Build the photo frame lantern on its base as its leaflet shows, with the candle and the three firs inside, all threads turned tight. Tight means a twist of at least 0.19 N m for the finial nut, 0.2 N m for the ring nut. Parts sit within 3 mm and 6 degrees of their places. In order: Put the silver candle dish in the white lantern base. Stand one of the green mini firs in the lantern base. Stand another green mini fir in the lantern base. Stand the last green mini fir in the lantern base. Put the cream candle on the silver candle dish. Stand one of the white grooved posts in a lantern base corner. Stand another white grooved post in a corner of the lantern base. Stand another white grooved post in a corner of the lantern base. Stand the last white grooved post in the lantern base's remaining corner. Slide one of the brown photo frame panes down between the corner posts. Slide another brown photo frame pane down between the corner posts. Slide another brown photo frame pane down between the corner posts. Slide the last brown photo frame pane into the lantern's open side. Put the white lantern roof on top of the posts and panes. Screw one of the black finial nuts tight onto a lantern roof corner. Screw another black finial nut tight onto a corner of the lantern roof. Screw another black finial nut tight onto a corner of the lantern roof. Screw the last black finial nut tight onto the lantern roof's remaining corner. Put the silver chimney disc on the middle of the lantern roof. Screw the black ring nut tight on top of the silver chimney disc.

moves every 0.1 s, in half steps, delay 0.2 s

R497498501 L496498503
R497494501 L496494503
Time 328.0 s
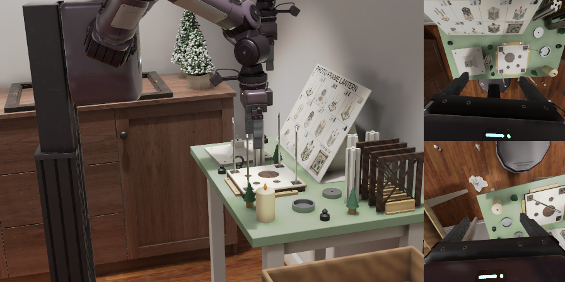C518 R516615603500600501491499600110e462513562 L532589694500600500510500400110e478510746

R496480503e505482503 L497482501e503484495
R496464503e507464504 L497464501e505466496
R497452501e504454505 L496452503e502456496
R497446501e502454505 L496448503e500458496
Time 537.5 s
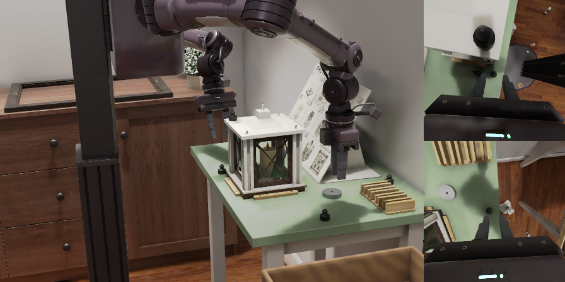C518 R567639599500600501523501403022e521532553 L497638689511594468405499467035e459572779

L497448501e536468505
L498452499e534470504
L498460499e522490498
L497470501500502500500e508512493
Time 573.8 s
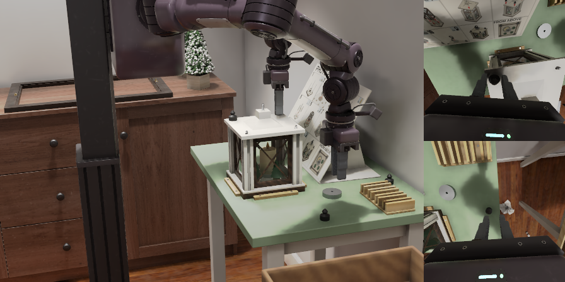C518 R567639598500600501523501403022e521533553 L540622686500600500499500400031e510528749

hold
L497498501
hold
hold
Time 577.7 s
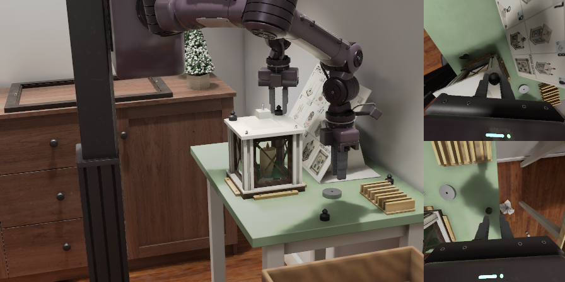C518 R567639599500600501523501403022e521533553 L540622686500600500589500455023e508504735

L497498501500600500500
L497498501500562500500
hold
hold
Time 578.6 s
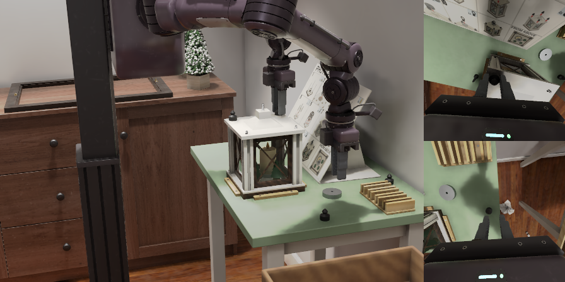C518 R567639599500600501523501403022e521533553 L540622686500600500541500409026e507499731

L497500501500492500500
L496500503500476500500
L498500504500448500500
L497500501500418500500
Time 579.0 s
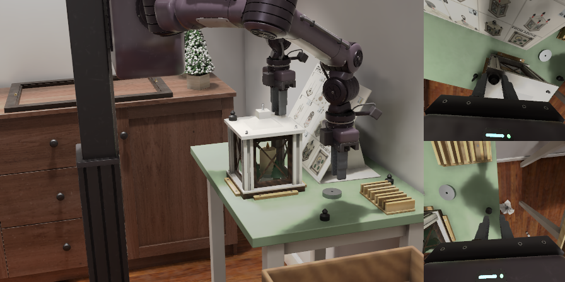C518 R567639598500600501523501403022e521533553 L540622686500600500549500413031e507500731

L497500501500400500500
L496500503500396500500
L498498504501394498500
L496498503501394498500
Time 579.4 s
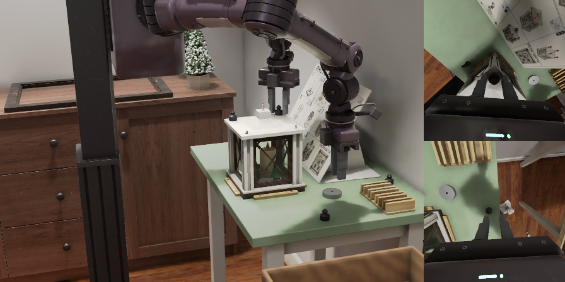C518 R567639599500600501523501403022e521533553 L540622686500600500594500465031e509506737

L497500501500394500500
L497500501500394500500
L497500501500394500500
L496498503500394500500e503526511
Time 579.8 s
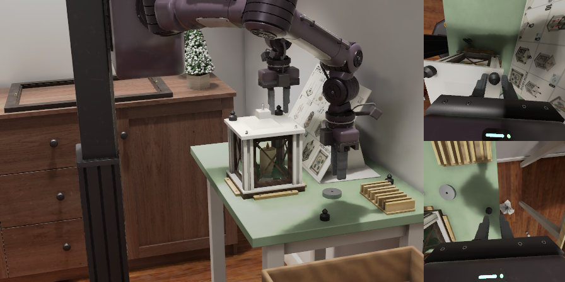C518 R567639598500600501523501403022e521533553 L540622686500600500589500545031e510513742

L496498503500394500500
L497498501501394498500
L497500501501394498500
L497500501500394500500
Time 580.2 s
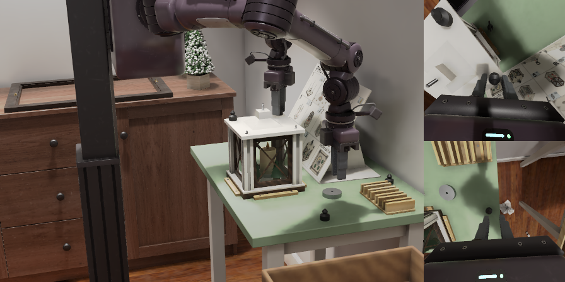C518 R567639598500600501523501403022e521533553 L540622686500600500528500596031e510519745

L499500502500394500500e503522504
L497498501500394500500
L497498501500394500500e501506503
L497500501500394500500e502500496
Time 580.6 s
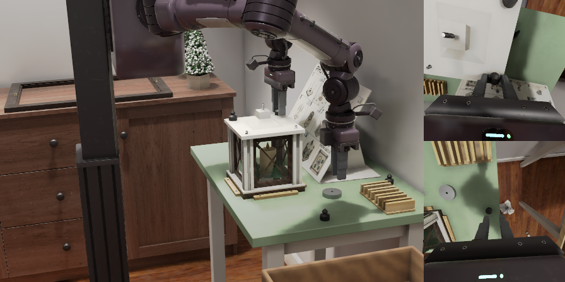C518 R567639599500600501523501403022e521533553 L540622686499600500450500586031e510525747

L497498501500394500500e501500498
L497498501500394500500e501502498
L497498501500394500500e501502498
L497500501500394500500e501500498
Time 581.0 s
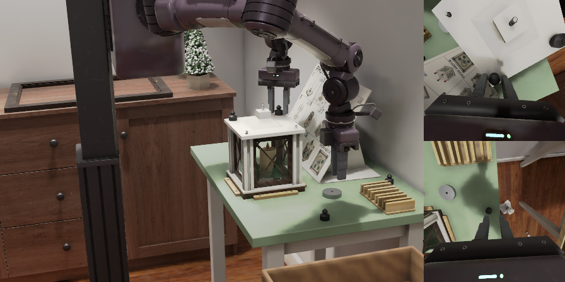C518 R567639598500600501523501403022e521533553 L540622686499600500402499522031e510525747

L496500503500394500500
L496498503500394500500e501502498
L496498503500394500500e501500498
L497498501500394500500e502498496
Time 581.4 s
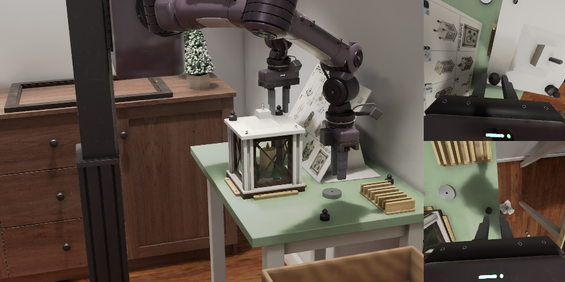C518 R567639599500600501523501403022e521533553 L540622686500600499417499444031e510525748

L497500501500394500500e502500496
L499500502500394500500
L497498501500418500500
L496498503500460500500
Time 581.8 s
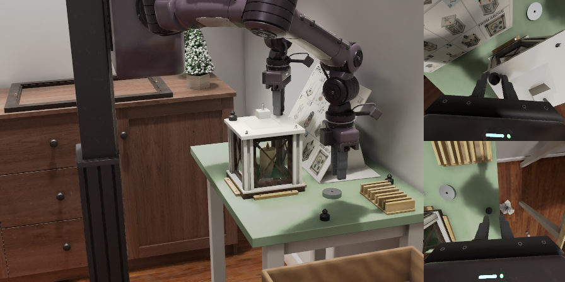C518 R567639598500600501523501403022e521533553 L540622686500600500484500401031e510526748

hold
hold
L497500501500502500482
hold
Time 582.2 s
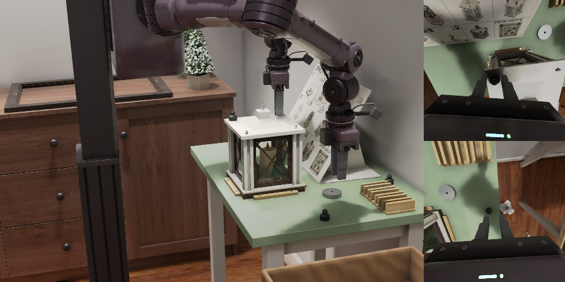C518 R567639599500600501523501403022e521533553 L540622686500600500501500400031e510528749

hold
hold
hold
hold
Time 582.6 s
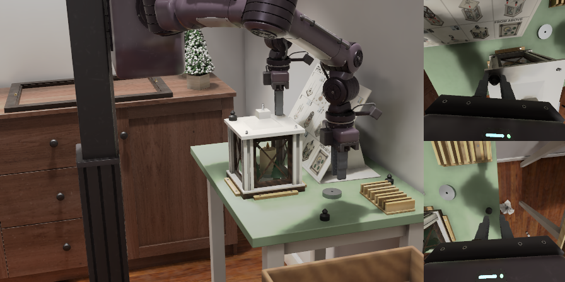C518 R567639599500600501523501403022e521533553 L540622686500600500501500400024e510528748

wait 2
L497498501500516500500e501492498
L497498501500536500500
L497498501498566499500
L497498501498594499500e499478493
L497498501500606500500
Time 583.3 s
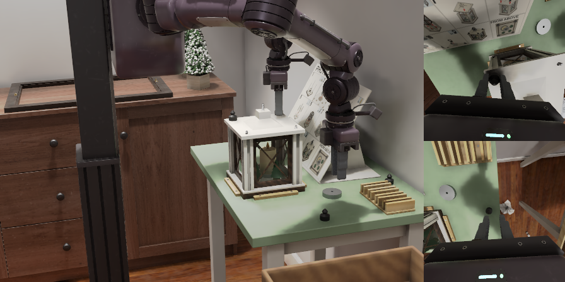C518 R567639598500600501523501403022e521532553 L540622686500600500481500402024e510526748

L497498501500608500500e501472485
L497498501500608500500
L497498501500606500500
L497498501500606500500e500472482
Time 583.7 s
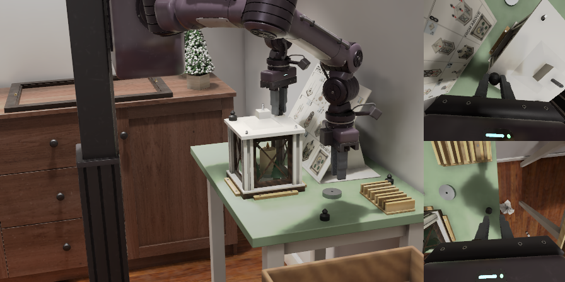C518 R567639599500600501523501403022e521533553 L540622686500600500416500446023e510519745

L497498501500608500500
L497498501500608500500e499472481
L497498501500608500500
L497498501500608500500e497470476
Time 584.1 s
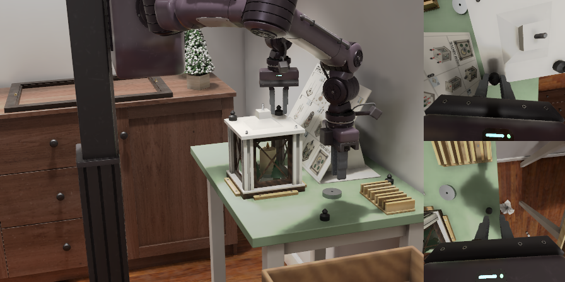C518 R567639599500600501523501403022e521533553 L540622686500600500403500525023e510513742

L497498501500606500500
L497498501500606500500
L497498501500608500500
L497498501500608500500e500488487
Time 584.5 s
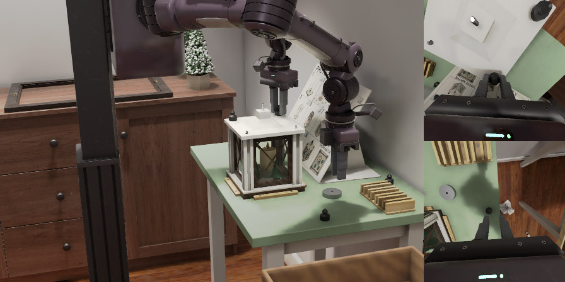C518 R567639598500600501523501403022e521533553 L540622686500600500452500588023e509507737

L497498501500608500500e503504499
L497498501500606500500e503504499
L497498501500606500500e502502496
L497498501500608500500e501502498
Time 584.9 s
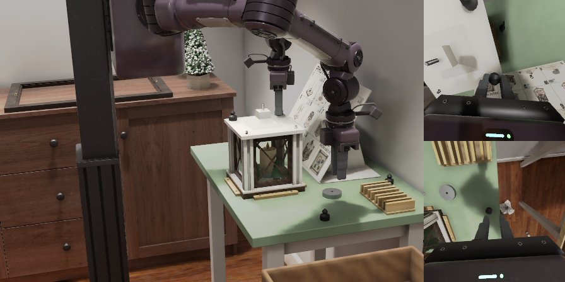C518 R567639599500600501523501403022e521533553 L540622686500600500533500595023e509505736

L497498501500608500500e502500496
L497498501500606500500e503502499
L497498501500606500500e501502498
L497498501500608500500e501502498
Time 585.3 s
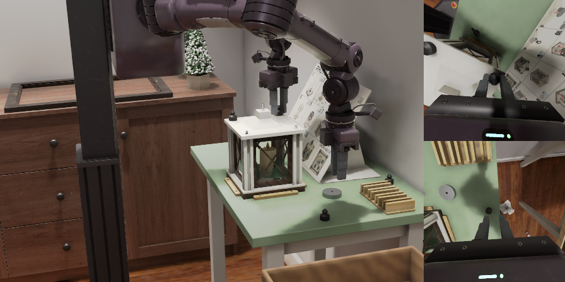C518 R567639599500600501523501403022e521532553 L540622686500600500592500540023e509505736

L497498501500608500500e502504501
L497498501500608500500e502500496
L497496501500608500500
L497496501500606500500
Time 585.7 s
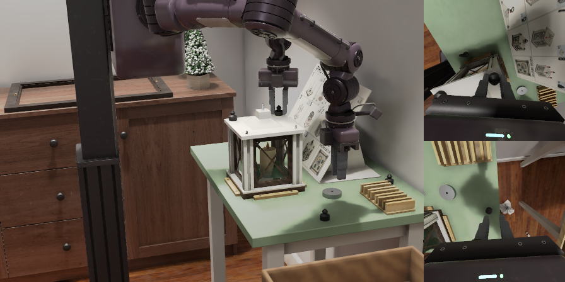C518 R567639599500600501523501403022e521533553 L540622686500600500592500460023e509505736

L497496501500598500500
L497496501500562500500
L497496501500522500500
hold
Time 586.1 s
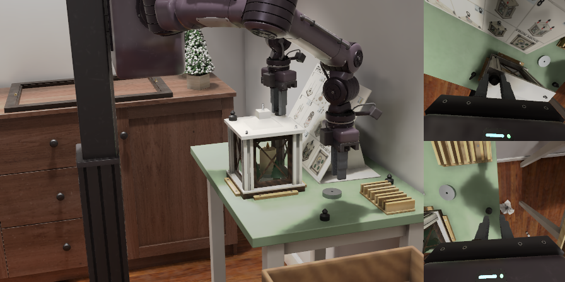C518 R567639598500600501523501403022e521533553 L540623686500600500540500408023e508500732

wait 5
L497494501
hold
hold
L497494501500500500510
L497494501500500500507
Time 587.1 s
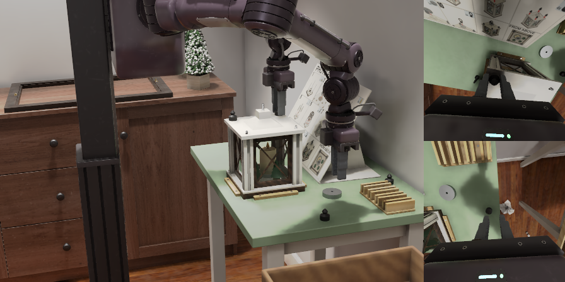C518 R567639599500600501523501403022e521533553 L540623686500600500536500407023e507500731

hold
hold
hold
hold
L498502504500490500500
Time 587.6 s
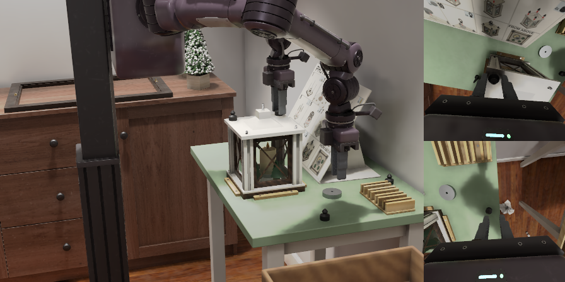C518 R567639598500600501523501403022e521533553 L540622686500600500536500407030e507500731

L498502504500476500500
L497500501500450500500
L496500500500418500500
L496500503500400500500
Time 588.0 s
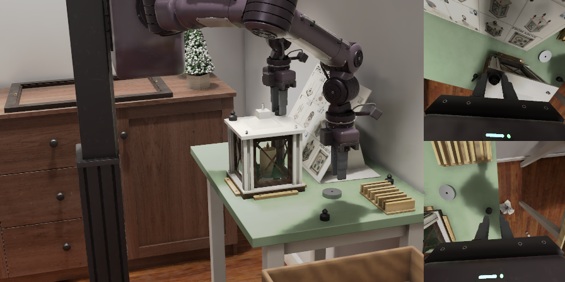C518 R567639598500600501523501403022e521533553 L540622686500600500555500416030e508502733

L498498504500394500500
L497498501500392500500
L497498501501392498500e506528514
L497500501501394498500
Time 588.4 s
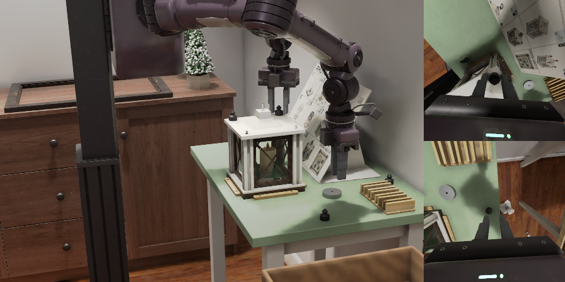C518 R567639599500600501523501403022e521533553 L540622686500600500598500481030e509509739

L497500501500394500500
L496498503500392500500
L496498503500392500500e503526511
L497500501500394500500
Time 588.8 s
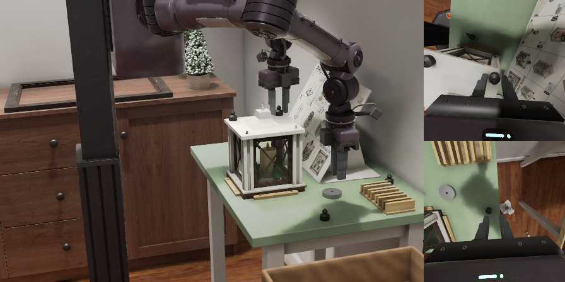C518 R567639598500600501523501403022e521533553 L540622686500600501581500559030e510515743

L497498501500394500500
L497498501501394498500
L497500501501392498500
L497500501500392500500e502526510
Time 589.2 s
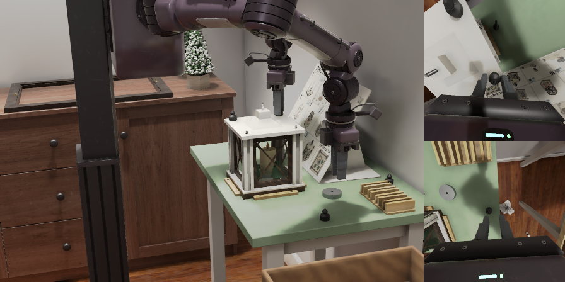C518 R567639598500600501523501403022e521533553 L540622686500600500512500599030e510521746

L496500503500394500500e502512501
L497500501500394500500e501498498
L497498501500394500500
L497498501500392500500e502502496
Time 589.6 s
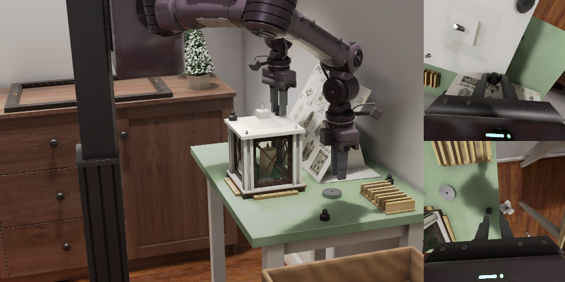C518 R567639599500600501523501403022e521533553 L540622686499600500435500576030e510524747

L497498501500392500500
L497498501500394500500e501498498
L496500503500394500500e501498498
L497498501500392500500e501502498
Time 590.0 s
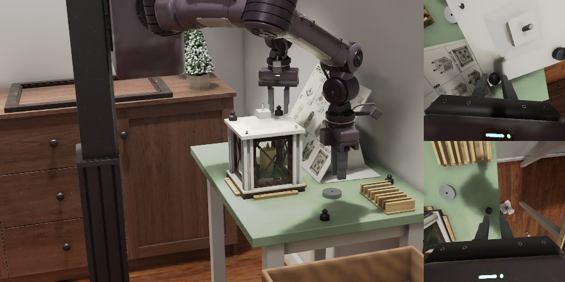C518 R567639598500600501523501403022e521533553 L540622686499600500400499504030e510525747

L497498501500392500500e501500498
L499498502500394500500e501504498
L497498501500394500500e502500496
L496500503500392500500e502502496
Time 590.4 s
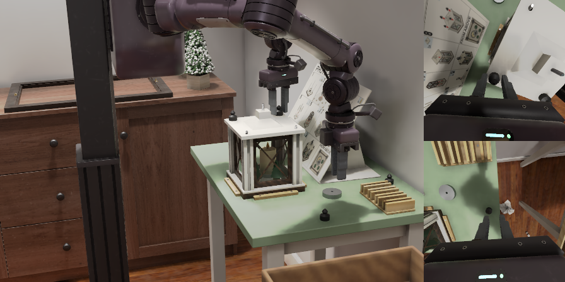C518 R567639598500600501523501403022e521533553 L540622686500600500429500429030e510525748

L497498501500392500500
L497500501500418500500
L498500504500462500500
hold
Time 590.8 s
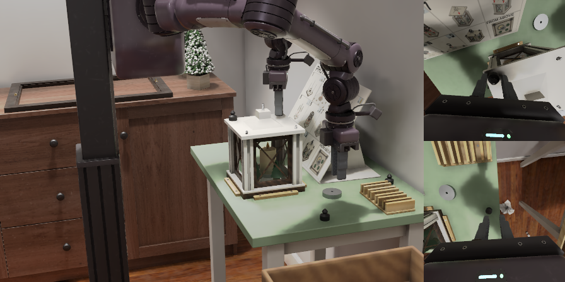C518 R567639598500600501523501403022e521533553 L540622686500600500497500400030e510527748

hold
L497498501500500500482
hold
L496500503
L496500503
hold
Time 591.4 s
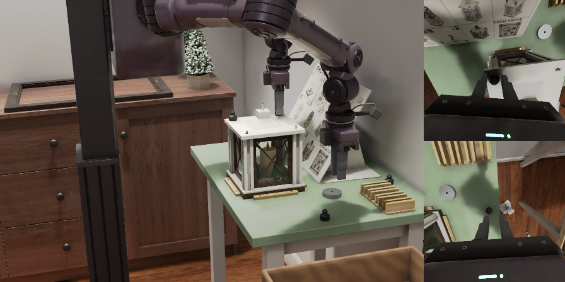C518 R567639598500600501523501403022e521533553 L540622686500600500501500400030e510528748

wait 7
L497500501
hold
hold
L497500501500516500500
L497500501500538500500
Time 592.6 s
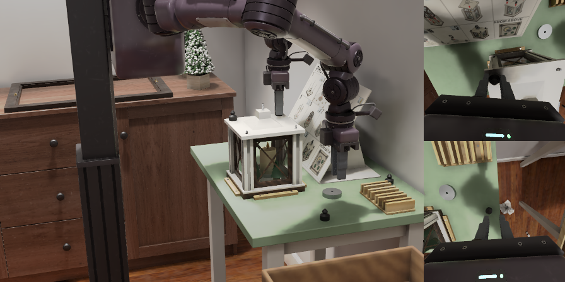C518 R567639599500600501523501403022e521533553 L540622686500600500501500400023e510528748

L497500501498568499500e500486496
L497500501498594499500
L497500501500604500500e501474489
L497500501500606500500
